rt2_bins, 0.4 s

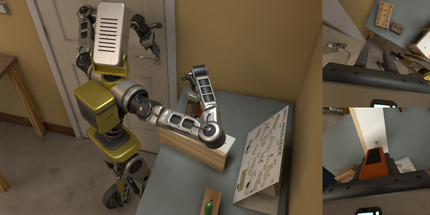R 276 -285 295, 0 0 -100, 97 25 0, 42. L 405 127 315, 30 -31 -90, -71 -71 1, 36. Base. Camera -538 -1006 1445, 44 53 -73, 73 -68 -5

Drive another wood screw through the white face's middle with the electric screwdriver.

0 128 128 127 128 128 128 181 128 128 128 128 128 128 172 128 128 128
